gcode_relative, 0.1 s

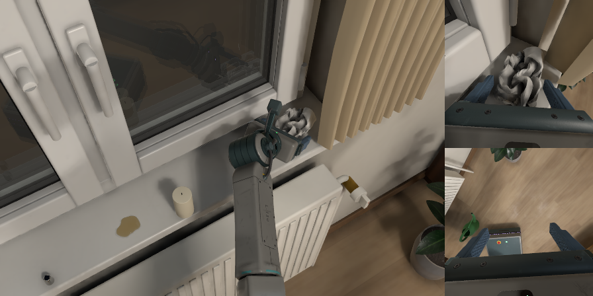R 725 -239 29, 0 0 -100, 0 -100 0, 110. L 886 440 21, 76 -27 -59, -33 -94 1, 90. Camera 229 412 916, 53 15 -83, 25 -97 -2

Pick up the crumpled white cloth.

T2 G91 G1 X0.0 Y0.0 Z0.0 A0.0 B0.0 C0.0 S86.0
